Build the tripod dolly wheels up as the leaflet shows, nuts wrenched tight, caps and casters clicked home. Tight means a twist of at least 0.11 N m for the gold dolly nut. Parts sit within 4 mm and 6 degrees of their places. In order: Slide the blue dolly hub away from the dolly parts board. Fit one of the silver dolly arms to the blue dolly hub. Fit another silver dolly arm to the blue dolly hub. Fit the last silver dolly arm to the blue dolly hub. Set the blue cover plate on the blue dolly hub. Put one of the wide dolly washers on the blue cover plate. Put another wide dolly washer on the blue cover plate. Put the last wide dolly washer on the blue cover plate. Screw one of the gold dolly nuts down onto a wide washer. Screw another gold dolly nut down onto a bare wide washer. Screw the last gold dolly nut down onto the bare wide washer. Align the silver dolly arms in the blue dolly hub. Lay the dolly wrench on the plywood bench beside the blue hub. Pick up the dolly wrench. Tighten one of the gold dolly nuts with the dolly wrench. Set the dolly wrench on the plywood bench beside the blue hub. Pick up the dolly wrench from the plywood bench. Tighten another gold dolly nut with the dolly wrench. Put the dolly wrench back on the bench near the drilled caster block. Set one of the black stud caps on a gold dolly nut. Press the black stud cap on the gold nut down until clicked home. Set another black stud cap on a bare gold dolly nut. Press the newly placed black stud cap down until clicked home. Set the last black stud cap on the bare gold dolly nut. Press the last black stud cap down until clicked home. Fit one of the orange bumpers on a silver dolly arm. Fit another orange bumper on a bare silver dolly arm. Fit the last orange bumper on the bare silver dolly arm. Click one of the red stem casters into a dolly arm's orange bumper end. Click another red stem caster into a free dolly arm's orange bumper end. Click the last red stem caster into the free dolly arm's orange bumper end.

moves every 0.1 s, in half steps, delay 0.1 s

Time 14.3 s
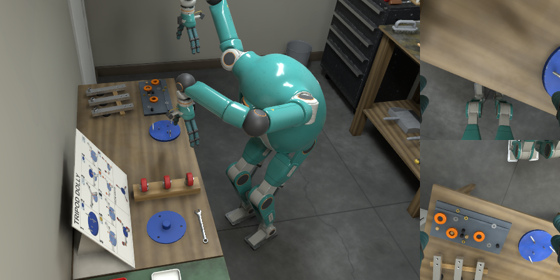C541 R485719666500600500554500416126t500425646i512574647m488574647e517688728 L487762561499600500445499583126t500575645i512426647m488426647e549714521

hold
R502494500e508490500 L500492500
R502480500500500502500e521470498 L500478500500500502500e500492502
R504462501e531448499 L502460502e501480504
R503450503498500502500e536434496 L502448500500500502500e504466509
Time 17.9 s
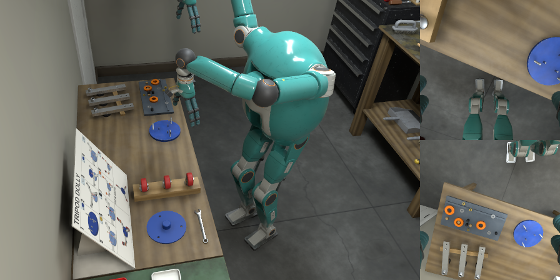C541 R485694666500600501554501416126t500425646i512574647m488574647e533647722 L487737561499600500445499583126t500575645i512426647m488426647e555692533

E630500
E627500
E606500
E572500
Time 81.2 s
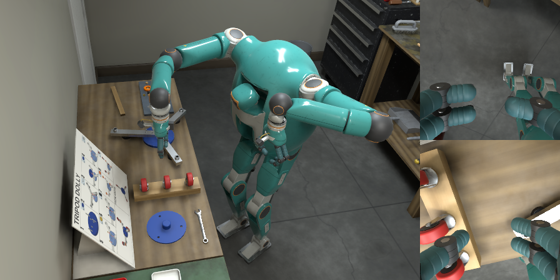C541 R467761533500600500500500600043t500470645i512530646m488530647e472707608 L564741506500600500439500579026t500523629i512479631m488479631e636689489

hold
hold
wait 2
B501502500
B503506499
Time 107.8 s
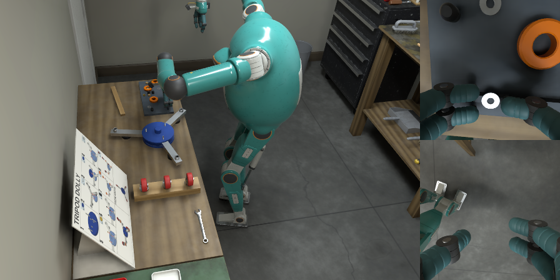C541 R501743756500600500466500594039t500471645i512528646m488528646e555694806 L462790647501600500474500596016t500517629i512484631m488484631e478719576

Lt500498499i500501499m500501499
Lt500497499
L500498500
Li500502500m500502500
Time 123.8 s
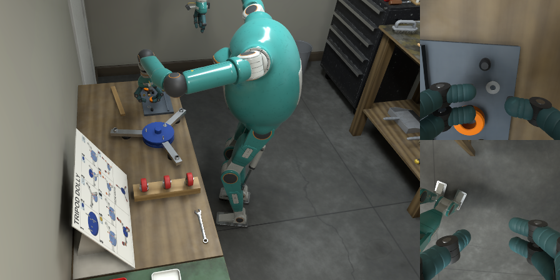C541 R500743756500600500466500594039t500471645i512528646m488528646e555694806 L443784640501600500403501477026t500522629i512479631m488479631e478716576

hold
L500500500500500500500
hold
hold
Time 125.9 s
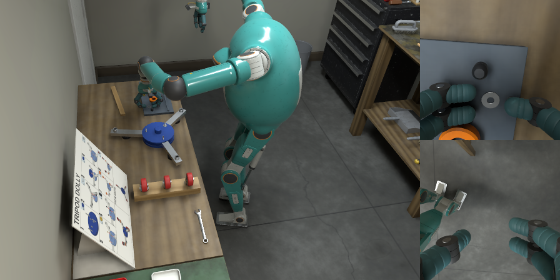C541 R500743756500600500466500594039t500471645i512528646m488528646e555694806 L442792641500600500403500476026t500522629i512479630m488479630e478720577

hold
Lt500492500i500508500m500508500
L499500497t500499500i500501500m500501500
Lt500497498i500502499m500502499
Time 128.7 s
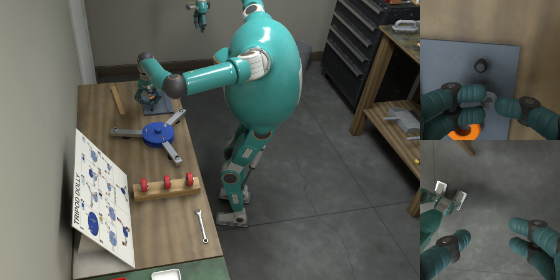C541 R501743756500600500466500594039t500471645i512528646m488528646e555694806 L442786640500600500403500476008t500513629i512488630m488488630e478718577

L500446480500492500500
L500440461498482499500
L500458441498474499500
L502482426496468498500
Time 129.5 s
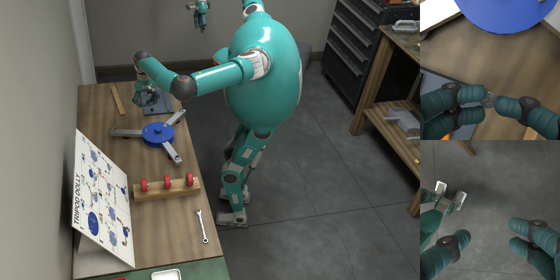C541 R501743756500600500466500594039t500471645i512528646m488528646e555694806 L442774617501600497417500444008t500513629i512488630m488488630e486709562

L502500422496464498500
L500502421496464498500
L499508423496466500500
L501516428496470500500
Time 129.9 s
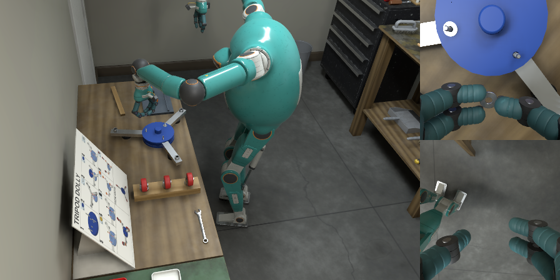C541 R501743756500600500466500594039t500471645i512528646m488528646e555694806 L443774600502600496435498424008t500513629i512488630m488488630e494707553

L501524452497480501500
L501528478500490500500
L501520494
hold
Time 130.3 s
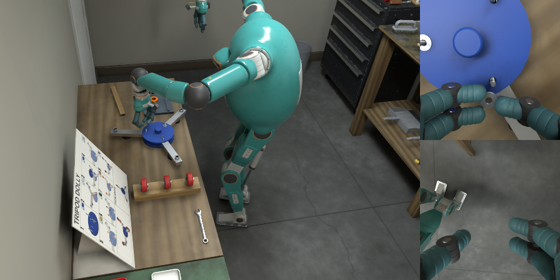C541 R501743756500600500466500594039t500471645i512528646m488528646e555694806 L443779591503600495445497416008t500513629i512488630m488488630e498708549

hold
hold
L503504497501500503500
L505510494503500503500
L507512490503500503500
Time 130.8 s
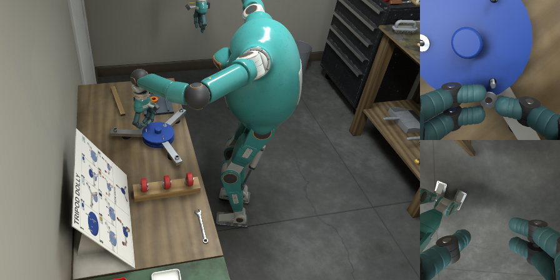C541 R501743756500600500466500594039t500471645i512528646m488528646e555694806 L443780591502600495445497416008t500513629i512488630m488488630e499708548

L505510489503500503500
L503506493t500496497m500502500
L501502498502500501500
hold
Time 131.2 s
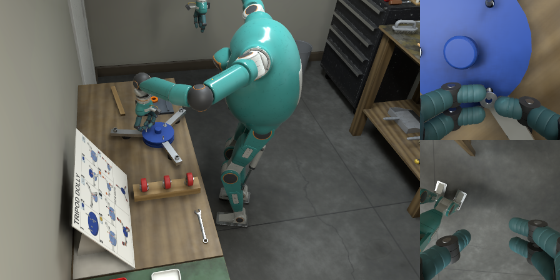C541 R501743756500600500466500594039t500471645i512528646m488528646e555694806 L444782589500600497445497416008t500513629i512488630m488488630e501708546

hold
L500502500
L500506500
L501512498e499496502
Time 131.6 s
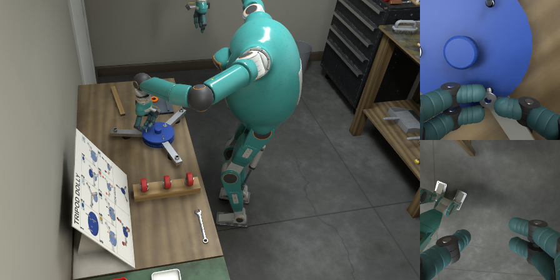C541 R501743756500600500466500594039t500471645i512528646m488528646e555694806 L444782589500600498445498416008t500512628i512488631m488488631e502708546

L501512498
L499496502
Lt500497499m500503498
hold
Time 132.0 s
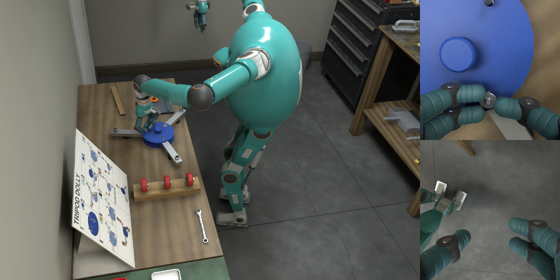C541 R501743756500600500466500594039t500471645i512528646m488528646e555694806 L444783589500600497445498416008t500512628i512488631m488488631e501708547

hold
hold
hold
L499492502e501506498
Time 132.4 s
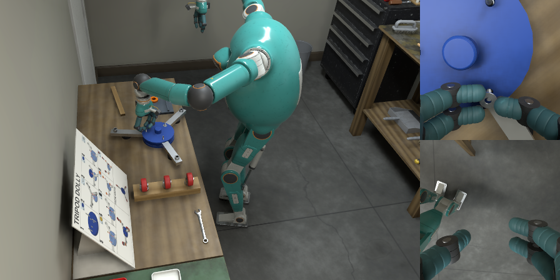C541 R501743756500600500466500594039t500471645i512528646m488528646e555694806 L444783589500600498445498416008t500513629i512488631m488488631e501707547

L498486504
L494486508
L491486509
L494494508
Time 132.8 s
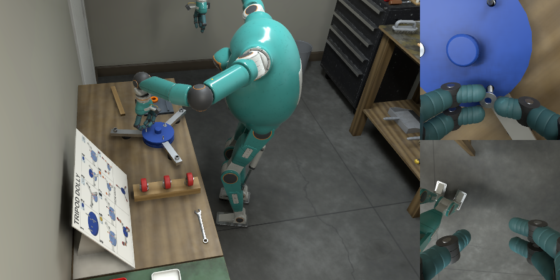C541 R501743756500600500466500594039t500471645i512528646m488528646e555694806 L444780590500600497445498416008t500513629i512488631m488488631e501708547

L497498503501500498500
L500500500
hold
L501502498
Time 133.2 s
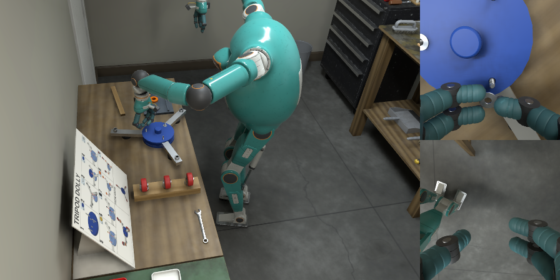C541 R501743756500600500466500594039t500471645i512528646m488528646e555694806 L443780591501600498445499416008t500513629i512488631m488488631e500708548

L502506495504500502500
L505510489508500501500
L508510488511498500500
L507508490511498500500
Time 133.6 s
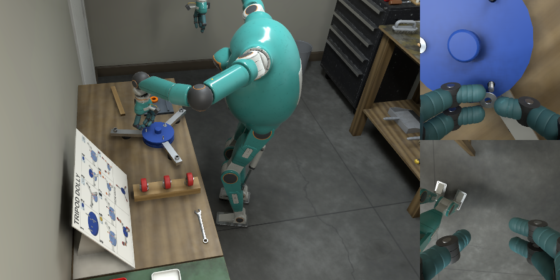C541 R501743756500600500466500594039t500471645i512528646m488528646e555694806 L444781590500600501445501416008t500513629i512488631m488488631e502708546

L505506494506500501500
hold
hold
hold
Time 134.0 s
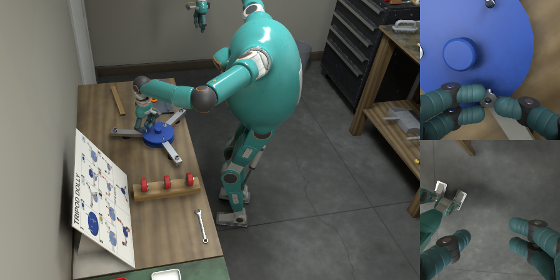C541 R501743756500600500466500594039t500471645i512528646m488528646e555694806 L445782589500600505446504416008t500513629i512488631m488488631e504708544

L500502500
L499508502
L499512502
L500512500
L500512500
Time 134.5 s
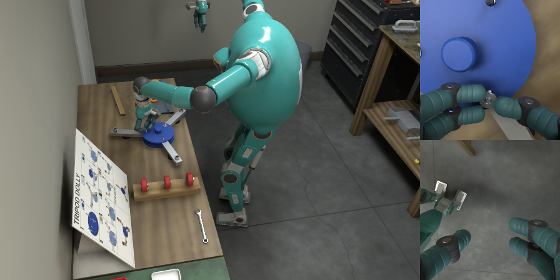C541 R501743756500600500466500594039t500471645i512528646m488528646e555694806 L445783589500600505446504416008t500513629i512488631m488488631e504709545

L500512500
L500512500
L500512500
L500510500
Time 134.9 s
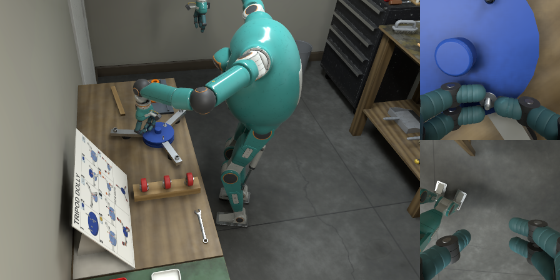C541 R501743756500600500466500594039t500471645i512528646m488528646e555694806 L445786589500600505446504416008t500513629i512488631m488488631e504710545

L500500500
hold
Lt500498499i500502500m500504498
hold
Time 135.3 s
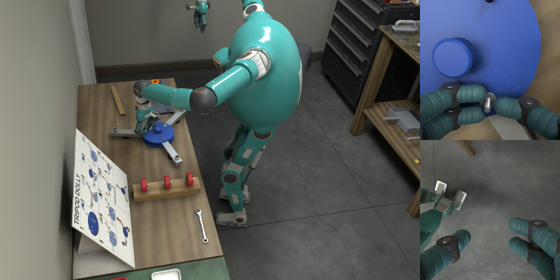C541 R501743756500600500466500594039t500471645i512528646m488528646e555694806 L445786589500600505446504416008t500513629i512488630m488488631e504710545

hold
hold
Lm500503498
Lt500499500i500501500m500501499
Lt500501500i500499500m500499500
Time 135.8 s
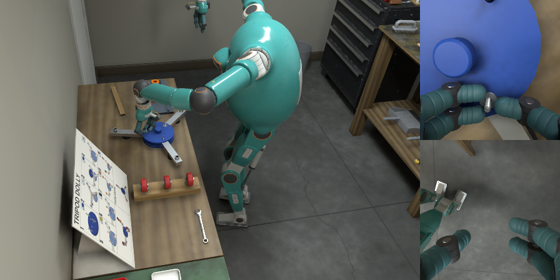C541 R501743756500600500466500594039t500471645i512528646m488528646e555694806 L445786589500600505446504416008t500513629i512488631m488488631e504710545

Lt500502500i500498500m500498500
Lt500504500i500496500m500496500
Lt500505500i500495500m500495500
Lt500507501i500494500m500494500
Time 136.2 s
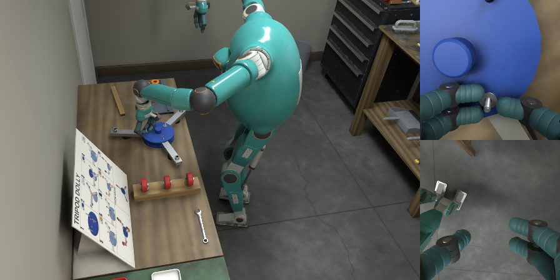C541 R501743756500600500466500594039t500471645i512528646m488528646e555694806 L445786589500600505446504416012t500515629i512486631m488486631e504710545

Lt500507501
Lt500506501
Lt500505501
hold
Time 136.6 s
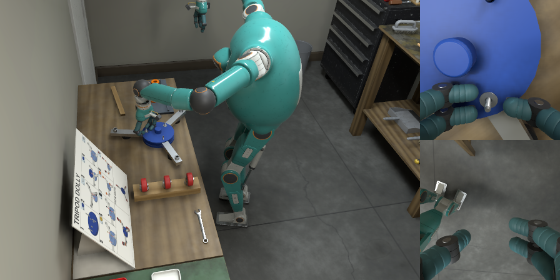C541 R501743756500600500466500594039t500471645i512528646m488528646e555694806 L445786589500600505446504416024t500521629i512481631m488481631e504710545

L500490500
L500476500
L500458504500504500500t500498501
L501446513500510500500t500497500
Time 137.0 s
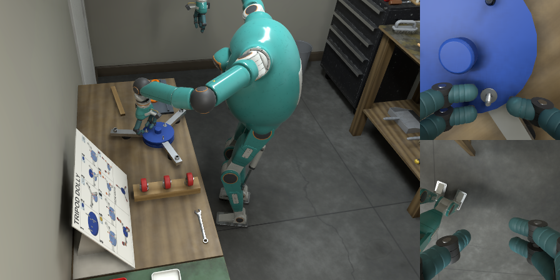C541 R500743756500600500466500594039t500471645i512528646m488528646e555694806 L445783589500600505445504416026t500524630i512481631m488481631e504709545

L502454540499532502500
L505474572498560504500
L507490593498576504500
L505496596498580504500
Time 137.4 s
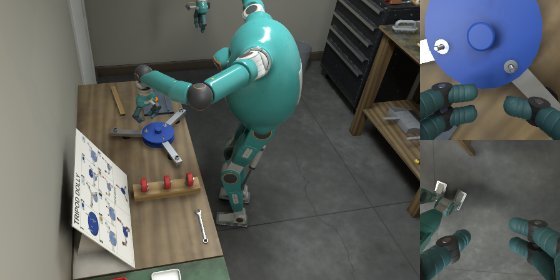C541 R501743756500600500466500594039t500471645i512528646m488528646e555694806 L445775600499600505422502437024t500521630i512481631m488481631e501707547

L507500597499580502500
L507500597499580502500
L507500597499580502500e450510559
L507500597499580502500
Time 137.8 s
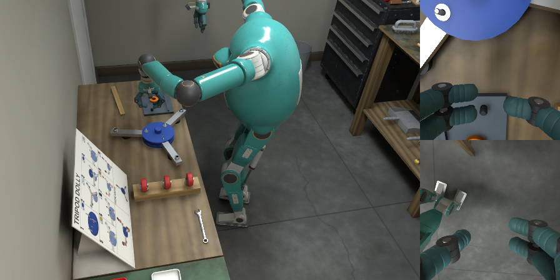C541 R501743756500600500466500594039t500471645i512528646m488528646e555694806 L447775621500600503400501492024t500521630i512481631m488481631e490711557

L507500597498580504500
L506500595499578502500
L506500595499578502500
L508500595499578502500
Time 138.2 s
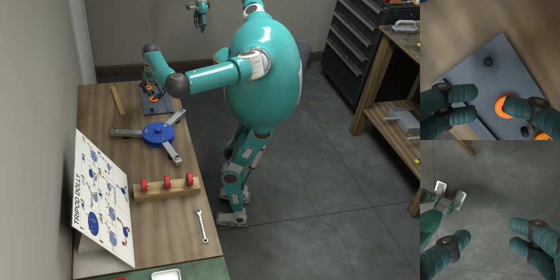C541 R501743756500600500466500594039t500471645i512528646m488528646e555694806 L448775642501600502413500549024t500521630i512481631m488481631e480713572

L509500598499580502500
L508500595500580500500
L506502595500580500500
L506504595499580502500
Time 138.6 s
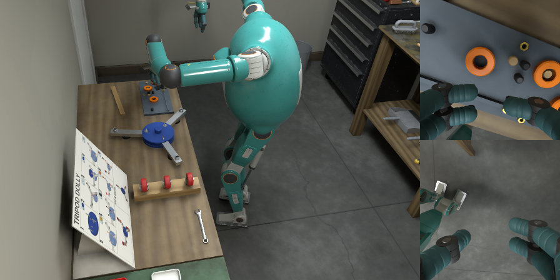C541 R501743756500600500466500594039t500471645i512528646m488528646e555694806 L449775663501600501456500590024t500521630i512481631m488481631e473715590

L506522584499570502500
L506546566500554500500
L504556539500534500500
L502546516502514501500
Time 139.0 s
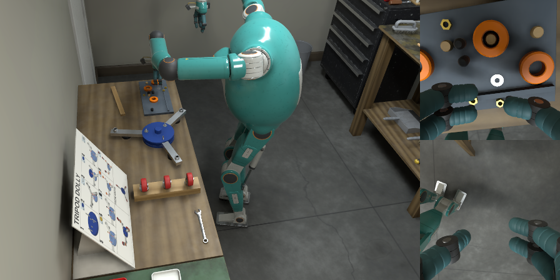C541 R501743756500600500466500594039t500471645i512528646m488528646e555694806 L450782679501600499501501600024t500521630i512481631m488481631e471718607

L499528502
hold
L500502500500500500500
hold
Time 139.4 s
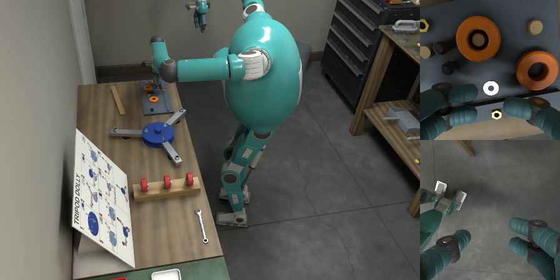C541 R501743756500600500466500594039t500471645i512528646m488528646e555694806 L450786680500600500504500600024t500521630i512481631m488481631e471721609

L500500500t500501500i500498500m500498500
L500490500t500510500i500490500m500490500
L500478500t500514504i500481508m500482508
L499470497497500501500t500517512i500481515m500481515
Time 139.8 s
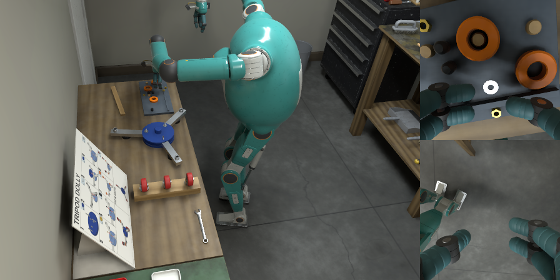C541 R501743756500600500466500594039t500471645i512528646m488528646e555694806 L450785680500600500505500600033t500526630i512476631m488476631e471721610

L499472493496500500500t500516515
L500480489492498499500i500492508m500491508
L499492487489498500500
L498500486488500501500m500498501
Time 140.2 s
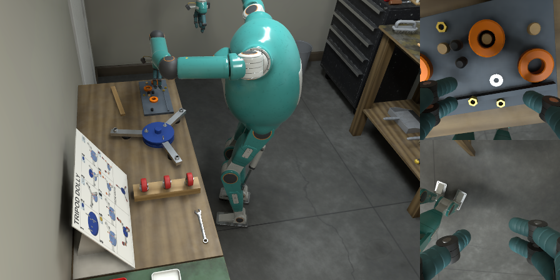C541 R501743756500600500466500594039t500471645i512528646m488528646e555694806 L450780678500600495504505600070t500544645i512457646m488457646e470717610

L498500486488500501500i500499500
L499500487489498500500t500500499
L499500487489498500500
L499500487489498500500
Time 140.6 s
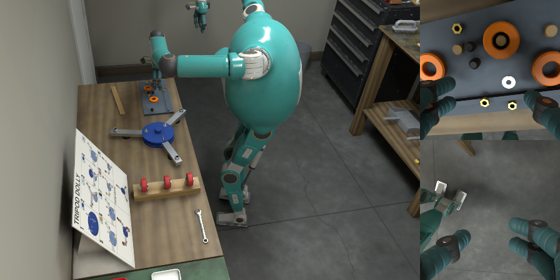C541 R501743756500600500466500594039t500471645i512528646m488528646e555694806 L450780675500599487503513599072t500545646i512456647m488456647e470716612

L498500486488498501500
L498500486490498502500
L499500487489500500500
L499504487489500500500
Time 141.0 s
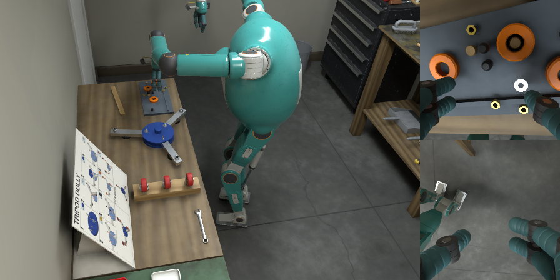C541 R501743756500600500466500594039t500471645i512528646m488528646e555694806 L450780672500598479502521598072t500545645i512456646m488456647e470715613

L500508489491498500500
L499506493
L499504497
hold
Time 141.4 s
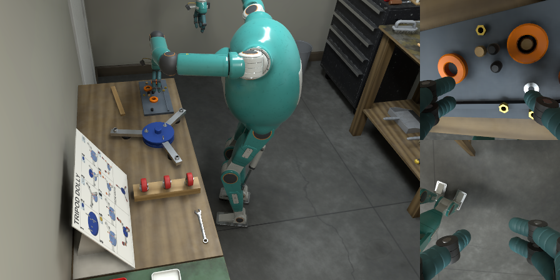C541 R501743756500600500466500594039t500471645i512528646m488528646e555694806 L450781670500597474501526597072t500545645i512456646m488456647e470715614

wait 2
L502502501
L502508501
L502512501
L500512500
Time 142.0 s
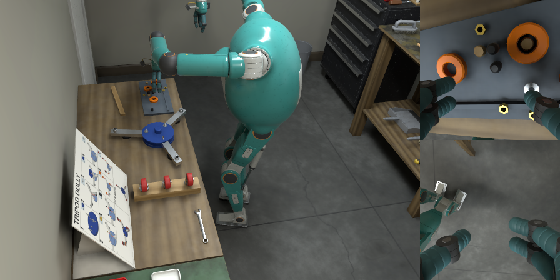C541 R501743756500600500466500594039t500471645i512528646m488528646e555694806 L450782670500597474501526597072t500545645i512456646m488456647e470716614

L500510500
L500512500
L500512500
L500500500
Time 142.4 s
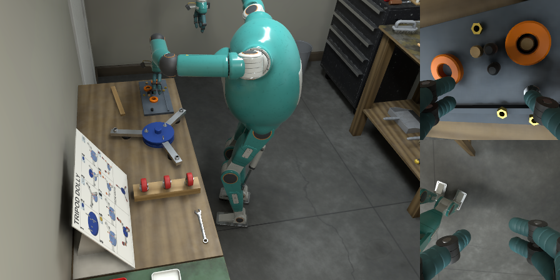C541 R501743756500600500466500594039t500471645i512528646m488528646e555694806 L450784670500597475501525597072t500545645i512456646m488456647e471717615

hold
hold
hold
Lt500502501
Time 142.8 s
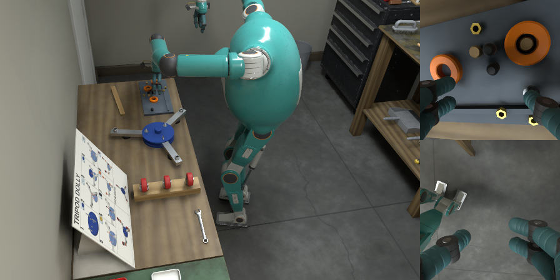C541 R501743756500600500466500594039t500471645i512528646m488528646e555694806 L450784670500597475501525597072t500545645i512456646m488456647e470717615

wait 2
L500502500
L501504498
L502504490
L504504482t500502499
L506504476
